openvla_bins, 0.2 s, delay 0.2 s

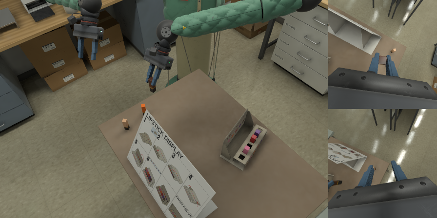R -317 -219 1034, -14 95 27, -95 -21 25, 50. L -53 -116 1038, -32 87 37, -78 -47 42, 19. Base. Camera 1931, -8 -59 -80

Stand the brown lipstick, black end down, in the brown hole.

128 128 128 128 128 128 116 158 106 134 128 128 128 0 128 128 128
